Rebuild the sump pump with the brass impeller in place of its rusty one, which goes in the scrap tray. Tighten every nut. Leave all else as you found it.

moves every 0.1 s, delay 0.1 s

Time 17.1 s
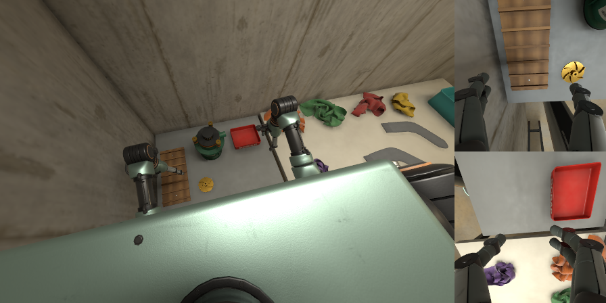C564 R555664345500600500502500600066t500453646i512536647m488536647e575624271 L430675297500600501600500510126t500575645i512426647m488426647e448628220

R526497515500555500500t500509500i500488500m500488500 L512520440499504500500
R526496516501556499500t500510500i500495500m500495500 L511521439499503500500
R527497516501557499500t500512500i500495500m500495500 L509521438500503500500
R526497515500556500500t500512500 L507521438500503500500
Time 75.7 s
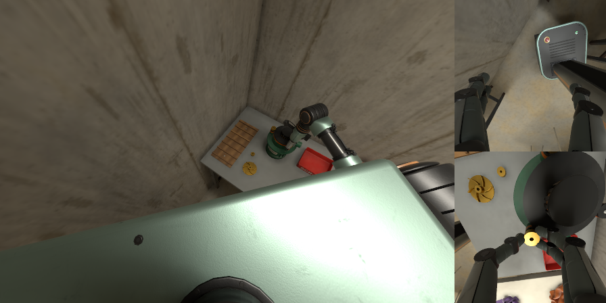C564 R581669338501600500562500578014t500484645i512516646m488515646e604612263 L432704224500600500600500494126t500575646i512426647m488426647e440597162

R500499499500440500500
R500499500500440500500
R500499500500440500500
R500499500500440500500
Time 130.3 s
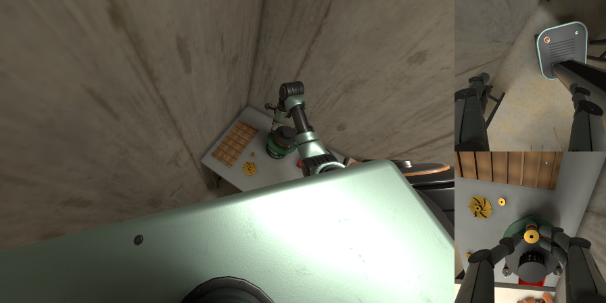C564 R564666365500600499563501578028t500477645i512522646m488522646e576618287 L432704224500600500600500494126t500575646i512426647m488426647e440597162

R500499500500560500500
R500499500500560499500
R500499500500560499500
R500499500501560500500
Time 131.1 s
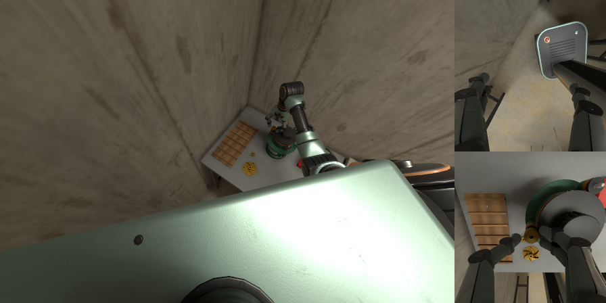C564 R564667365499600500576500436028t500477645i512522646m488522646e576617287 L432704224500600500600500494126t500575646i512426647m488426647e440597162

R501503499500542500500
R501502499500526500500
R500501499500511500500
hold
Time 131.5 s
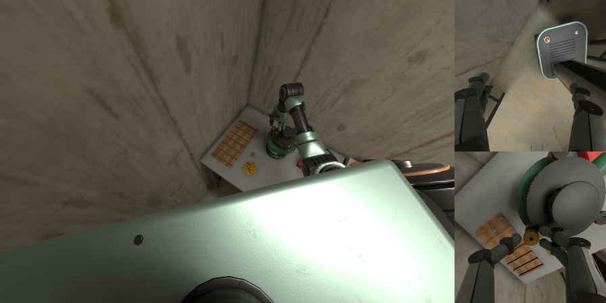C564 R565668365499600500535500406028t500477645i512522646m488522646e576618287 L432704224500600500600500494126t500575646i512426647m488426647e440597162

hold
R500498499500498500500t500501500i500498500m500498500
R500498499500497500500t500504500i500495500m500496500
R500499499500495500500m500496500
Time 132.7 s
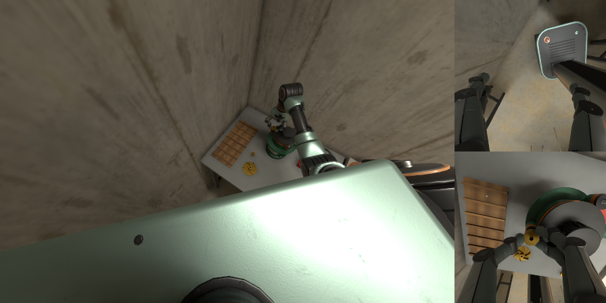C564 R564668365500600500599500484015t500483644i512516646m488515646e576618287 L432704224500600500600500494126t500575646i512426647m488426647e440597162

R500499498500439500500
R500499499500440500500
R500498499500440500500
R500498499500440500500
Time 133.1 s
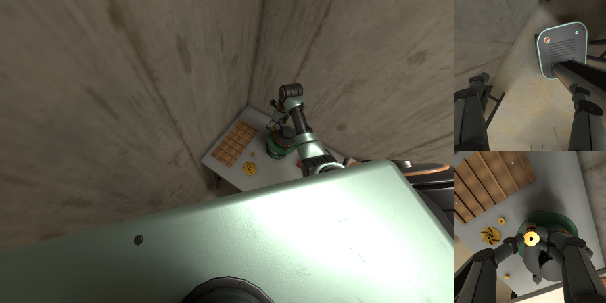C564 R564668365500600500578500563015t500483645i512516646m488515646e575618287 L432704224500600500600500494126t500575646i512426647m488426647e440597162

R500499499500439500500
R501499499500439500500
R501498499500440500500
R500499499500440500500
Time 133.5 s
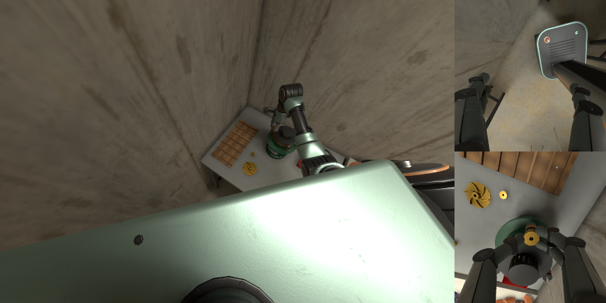C564 R565668365501600500504500600015t500483645i512516646m488515646e576618286 L432704224500600500600500494126t500575646i512426647m488426647e440597162

R500499499500440500500
R500498499500440500500
R500499499499439500500
R500499499499440500500
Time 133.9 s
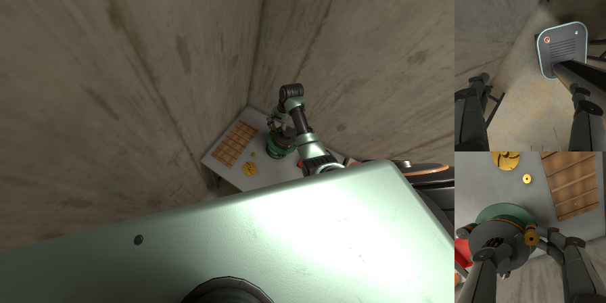C564 R565668365500600500436500577015t500483645i512516646m488515646e576618286 L432704224500600500600500494126t500575646i512426647m488426647e440597162

R500498499500439500500
R500499499500440500500
R500499499500440500500t500512496i500490497m500491498
R500498499500440500500t500514495i500488496m500489497
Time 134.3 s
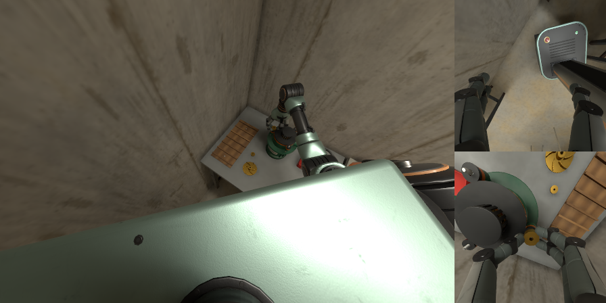C564 R565668365500600500400500502015t500483645i512516646m488515646e576618286 L432704224500600500600500494126t500575646i512426647m488426647e440597162

R500499499500440500500t500513495i500489496m500491497
R500499499500440500500t500515493i500488495m500489495
R500499499500440500500
R500499499500441500500t500511496i500491497m500493497
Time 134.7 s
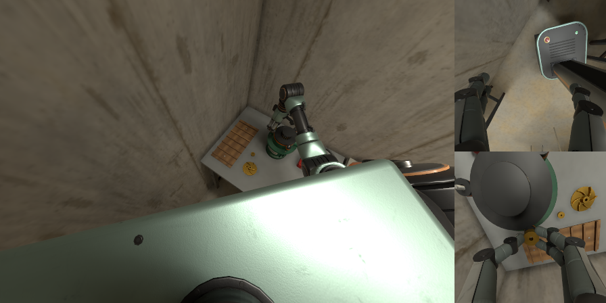C564 R565668365500600500440500420014t500483645i512515646m488515646e576618287 L432704224500600500600500494126t500575646i512426647m488426647e440597162

R500499499500448500500t500512495i500490497m500491497
R500499499500457500500t500510496i500492497m500493497
R500499499500474500500m500493498
R500499499501489500500
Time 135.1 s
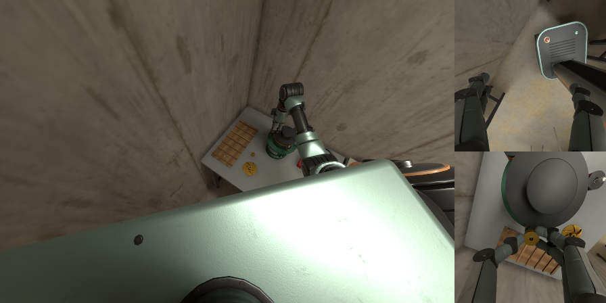C564 R565668365500600500495500400015t500483645i512516646m488515646e576618287 L432704224500600500600500494126t500575646i512426647m488426647e441597162

hold
hold
R501497499500503500500t500509497i500493498m500494498
R501495499500507500500t500504499i500497499m500497499
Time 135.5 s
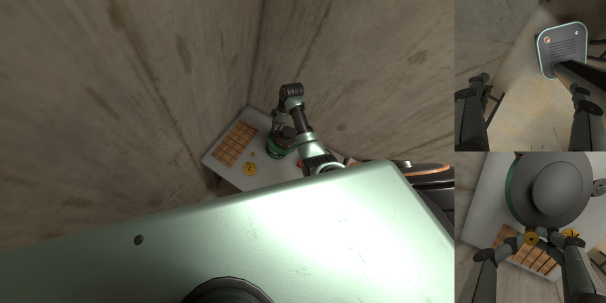C564 R565668366499600501497501400015t500483645i512516646m488515646e576618287 L432704224500600500600500494126t500575646i512426647m488426647e440597162

R501494499500518500500t500499500i500501500m500501500
R501493499500530500500t500498500i500502500m500502500
R500495499500544500500t500497500i500503500m500503500
R500497498500555500500t500496500i500504500m500503500
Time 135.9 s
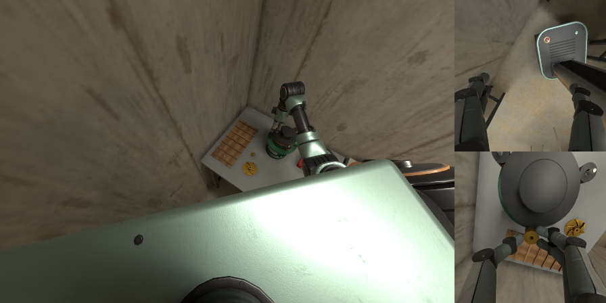C564 R565666366500600500458500409020t500481645i512518647m488518646e577617287 L432704224500600500600500494126t500575646i512426647m488426647e440597162

R500499498500559500500t500498500
R500500499500560500500t500498500i500503500m500503500
R500500499500561500500i500502500
R500500498500561500500t500498500
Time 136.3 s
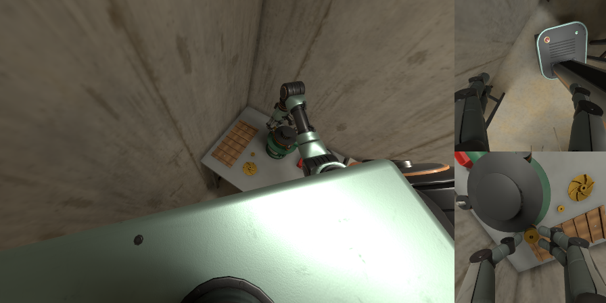C564 R565666365500600501408500460026t500478645i512521647m488521646e577618287 L432704224500600500600500494126t500575646i512426647m488426647e440597162

R500499497500560500500i500501500m500501500
R500499498500560500500
R500499498500560500500
R499499499500561500500
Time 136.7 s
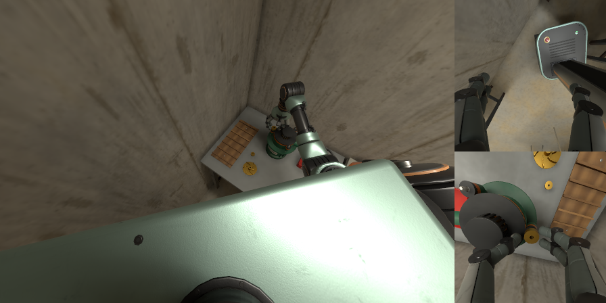C564 R565666365501600500414500552028t500477645i512522647m488522647e577618287 L432704224500600500600500494126t500575646i512426647m488426647e440597162

R499499499500561500500
R499499499500560500500
R499500499500559500500
R499500499500561500500
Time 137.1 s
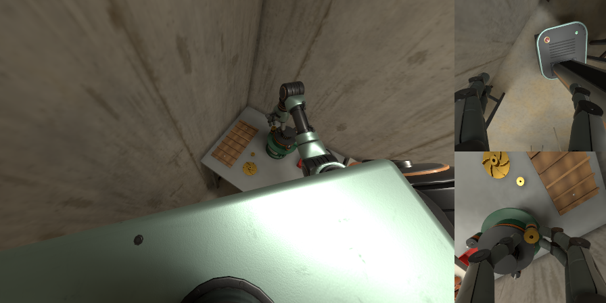C564 R565666365500600499483501599028t500476645i512522647m488522647e576618287 L432704224500600500600500494126t500575646i512426647m488426647e440597162

R499499499500560500500
R499499499500560500500
R499499500501560500500
R500499500501560500500
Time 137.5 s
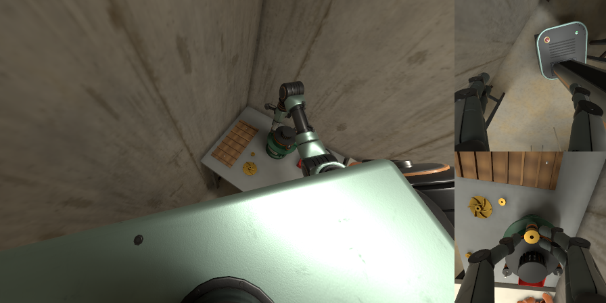C564 R564666365500600499562501578028t500476645i512522647m488522647e576618287 L432704224500600500600500494126t500575646i512426647m488426647e440597162

R500499500500561500500
R500499500500561500500
R499499500500561500500
R500499500500560500500
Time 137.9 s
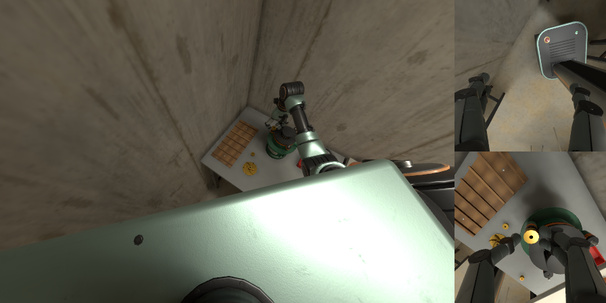C564 R564666365500600500599500515028t500476645i512522647m488522647e576618287 L432704224500600500600500494126t500575646i512426647m488426647e440597162

R500500500500560500500
R501501500500561500500
R500502500500561500500
R501503499500552500500
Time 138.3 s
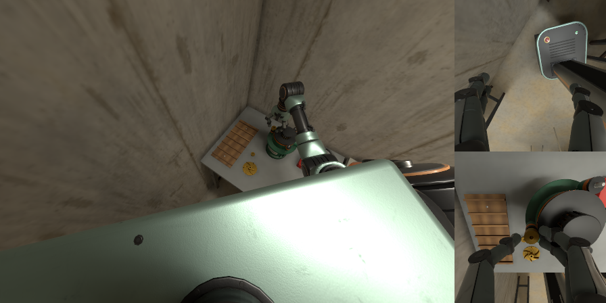C564 R564667365499600500577501436028t500476645i512522647m488522647e576618287 L432704224500600500600500494126t500575646i512426647m488426647e440597162

R501504499500542500500
R501502499500525500500i500501500
R500500500500512500500
hold
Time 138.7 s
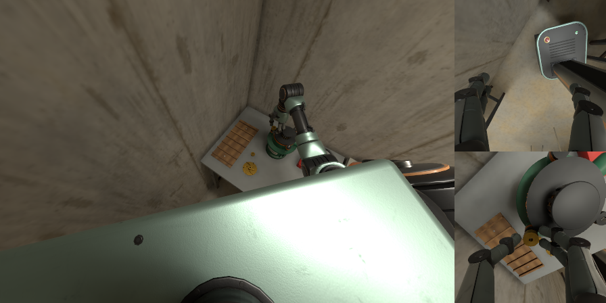C564 R565668365499600500535500406028t500476645i512522647m488522647e576618287 L432704224500600500600500494126t500575646i512426647m488426647e440597162

hold
R500499499500498500500t500502500i500498500m500498500
R500499499500497500500t500510500i500490500m500490500
R500499499500495500500t500504499i500497499m500497499
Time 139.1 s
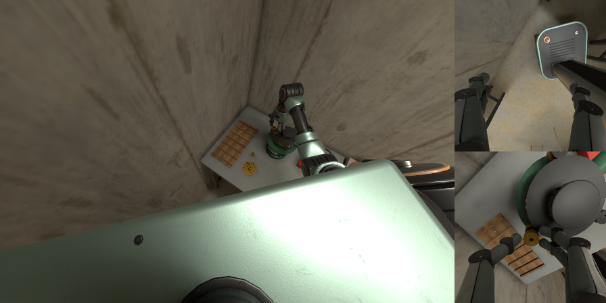C564 R565668366499600500537500407024t500479645i512520647m488520647e576618287 L432704224500600500600500494126t500575646i512426647m488426647e440597162

R500499499500491500500t500502500i500498500m500498500
R500499499500481500500t500503499i500497499m500498499
R499499499500470500500t500510497i500492498m500492498
R499499498500456500500t500516494i500487496m500488496
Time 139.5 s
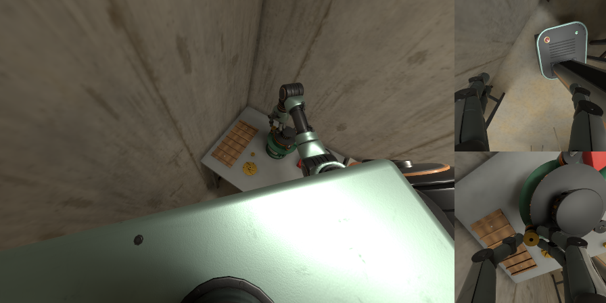C564 R565668365499600500553500415018t500482645i512518646m488517646e576618287 L432704224500600500600500494126t500575646i512426647m488426647e440597162

R499499498500446500500t500516493i500487495m500487495
R500499498500441500500
R500499498500439500500t500516494m500488496
R500499498500440500500i500489496
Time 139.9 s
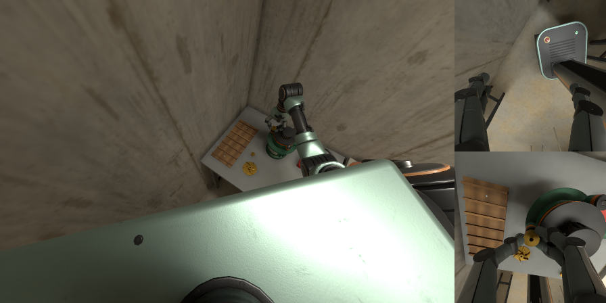C564 R564668365500600499599500484014t500484645i512515646m488515646e575618287 L432704224500600500600500494126t500575646i512426647m488426647e440597162

R500499498500439500500
R500499498500439500500
R501499498500440501500
R501499498500439501500
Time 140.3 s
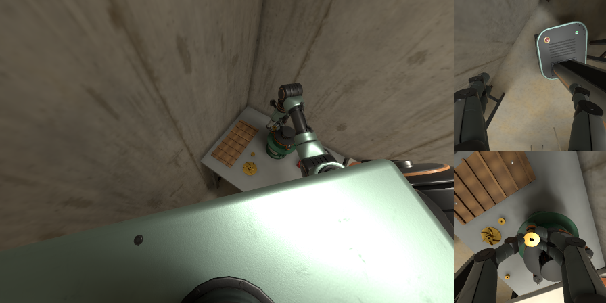C564 R564668365500600499577500563014t500484645i512516646m488515646e575618287 L432704224500600500600500494126t500575646i512426647m488426647e440597162

R501499498500439500500
R501499499500440500500
R501499499500440500500
R501499499500439500500
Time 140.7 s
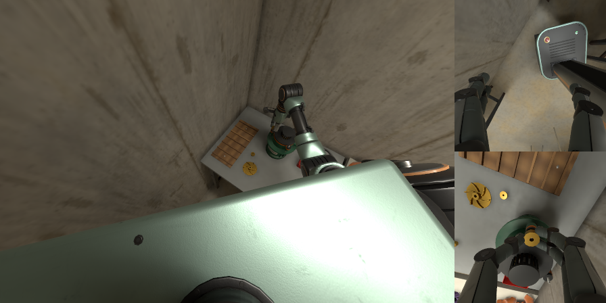C564 R565668365500600499504500600014t500484645i512516646m488515646e576618287 L432704224500600500600500494126t500575646i512426647m488426647e440597162

R501499499500439500500
R501499500500440500500
R501499500500440500500
R501499500500440500500
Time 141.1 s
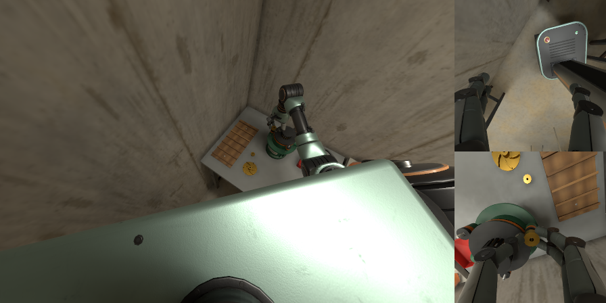C564 R565668365501600500435500576014t500484645i512516646m488515646e576618286 L432704224500600500600500494126t500575646i512426647m488426647e440597162

R500499500500440500500
R500499500500440500500
R500499500500440500500
R500499500500440500500
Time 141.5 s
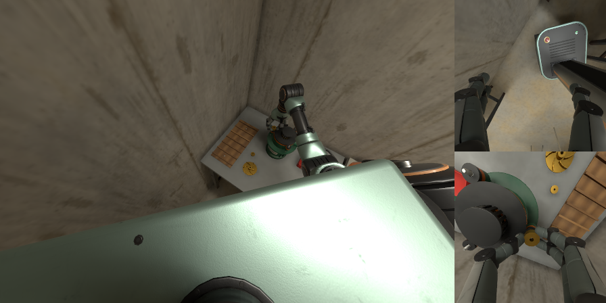C564 R565668365500600501400500502014t500484645i512516646m488515646e576618286 L432704224500600500600500494126t500575646i512426647m488426647e440597162

R499498500500440500500
R499498500500440500500
R499498500500440500500
R499498499500441500500
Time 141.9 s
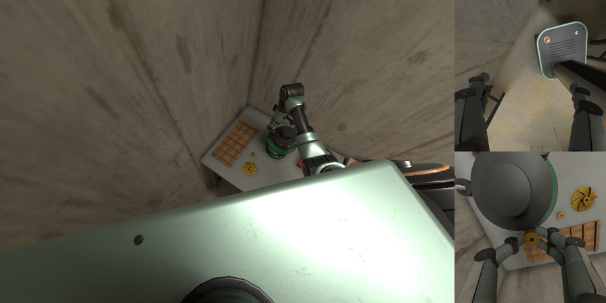C564 R565668365500600501441500420014t500484645i512516646m488515646e576618287 L432704224500600500600500494126t500575646i512426647m488426647e440597162

R499497499500449500500
R499497499500458500500
R500498499500473500500
R500498499
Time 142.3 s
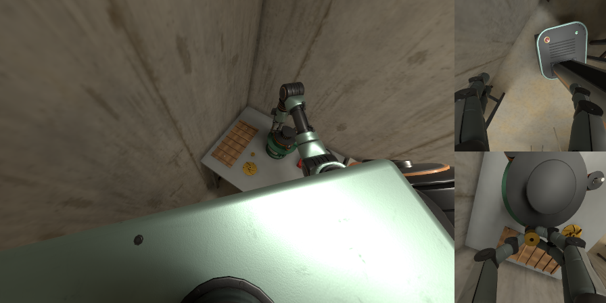C564 R565667365499600500493500400014t500484645i512516646m488515646e576618287 L432704224500600500600500494126t500575646i512426647m488426647e440597162

hold
hold
R500498499
R500496499t500522489i500483493m500481492
R500488498500501500500t500524487i500481492m500480491
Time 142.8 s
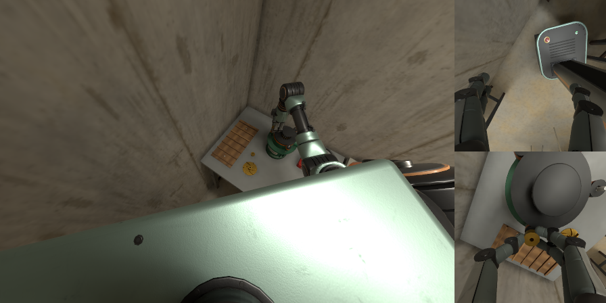C564 R565667365499600500498500400014t500484645i512516646m488515646e576617287 L432704224500600500600500494126t500575646i512426647m488426647e440597162

R501481496500504500500t500525487i500480492m500479491
R505477486500511500500
R509478474500518500500
R516483459500525500500
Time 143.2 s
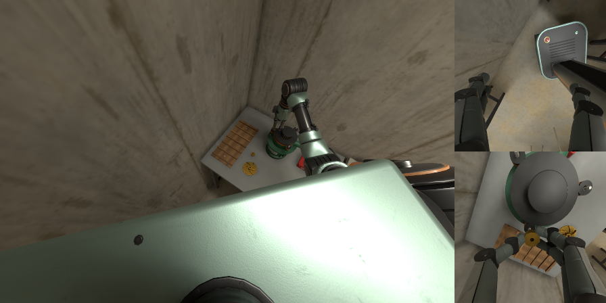C564 R566660362500600500487500401013t500485644i512515646m488515646e582617284 L432704224500600500600500494126t500575646i512426647m488426647e441597161

R520488449500530500500
R524498442500534500500
R526508443500535500500
R528521447499536501500
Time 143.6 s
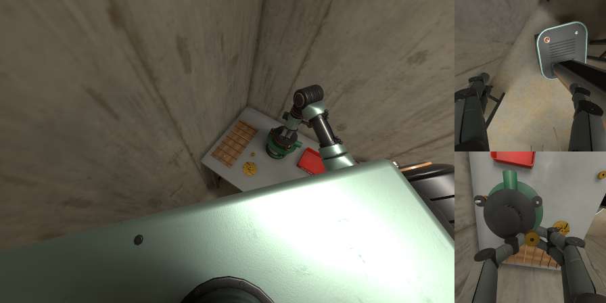C564 R573656345500600501453501412013t500485644i512515646m488515646e598615271 L432704224500600500600500494126t500575646i512426647m488426647e440597162

R528531454499536501500
R528540462499536501500
R528546469500536500500
R528550476500536500500
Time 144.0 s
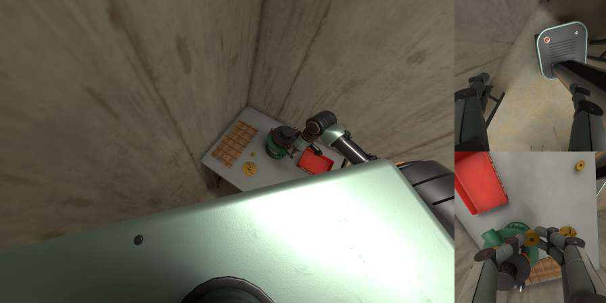C564 R585671324500600500413500451013t500485644i512515646m488515646e619599252 L432704224500600500600500494126t500575646i512426647m488426647e440597162

R528552480500535500500
R528553485500535500500
R526553488500534500500
R523549491500531500500
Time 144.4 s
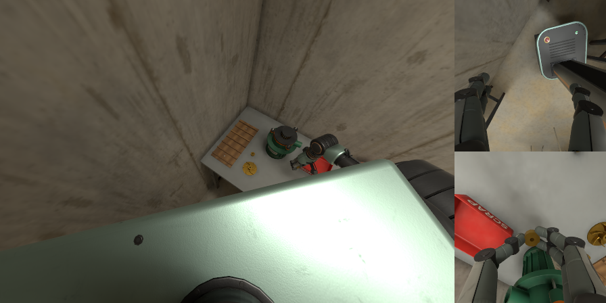C564 R597693316500600500400500500013t500485644i512515646m488515646e615604245 L432704224500600500600500494126t500575646i512426647m488426647e440597162

R518541494500525499500
R512531496500517499500
R505521499500510499500
R502514499
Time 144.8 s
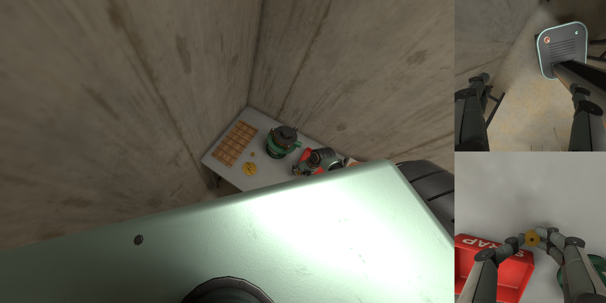C564 R604709313500600500405500531013t500485644i512515646m488515646e608610246 L432704224500600500600500494126t500575646i512426647m488426647e440597162

R500510500
R500506500500500500500
hold
hold
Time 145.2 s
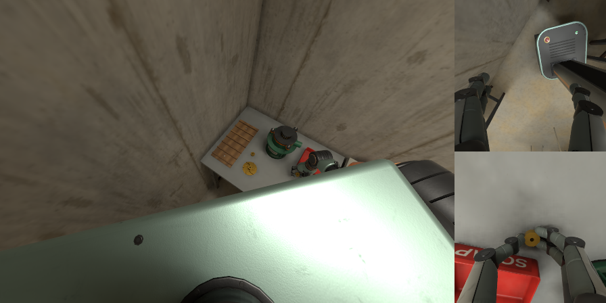C564 R604713314500600500406500533013t500485644i512515646m488515646e606612247 L432704224500600500600500494126t500575646i512426647m488426647e440597162

hold
R499499499
Rt500519491i500485494m500483493
Rt500506497i500495498m500494498
R500499500t500499500i500501500m500501500
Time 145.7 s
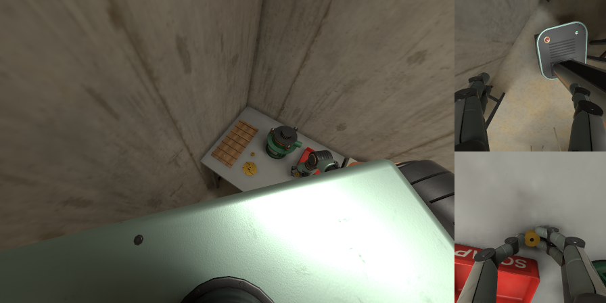C564 R604713313500600500406500533013t500485645i512515646m488515646e606612246 L432704224500600500600500494126t500575646i512426647m488426647e440597162

Rt500498500i500502500m500502500
Rt500498500i500503500m500503500
Rt500497500i500504500m500504500
Rt500487500i500513500m500513500
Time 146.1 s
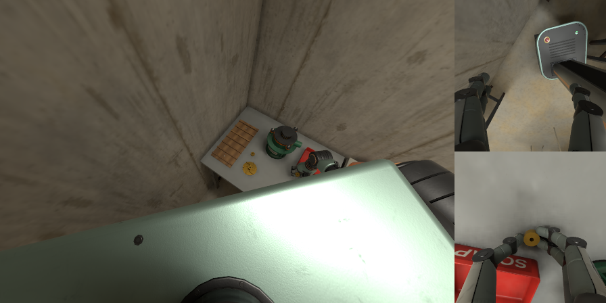C564 R604713313500600500406500533020t500481645i512518646m488518646e606612247 L432704224500600500600500494126t500575646i512426647m488426647e440597162

Rt500479500i500520500m500521500
Rt500475500i500524500m500524500
hold
Rt500490500
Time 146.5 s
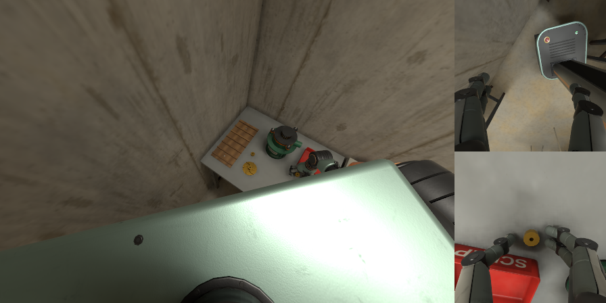C564 R604713313500600500406500533055t500463645i512535647m488536647e606612247 L432704224500600500600500494126t500575646i512426647m488426647e440597162

hold
hold
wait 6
R499497500
R499494500
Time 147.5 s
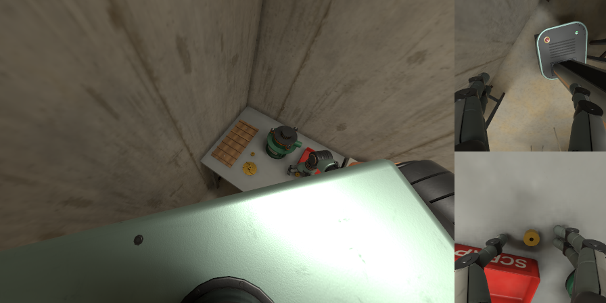C564 R604713313500600500406500533074t500453645i512545646m488545647e606612247 L432704224500600500600500494126t500575646i512426647m488426647e440597162

R500488500
R499482500
R496478496501502500500
R489477493500505500500
